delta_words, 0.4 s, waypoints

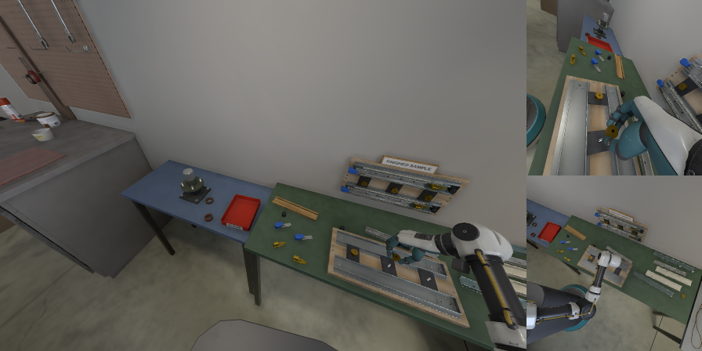R 459 608 289, -11 99 -8, -61 -1 79, 16, tips 15 30 124, 24 61 125, 6 61 125, -10 43 56, -22 42 51. Base. Camera 698, 0 64 77, 100 0 0

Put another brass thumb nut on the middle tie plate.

R down 2 away 4 tipaway 0 close 14t502519494i498488496m500492497r500500500l500500500 B500500501
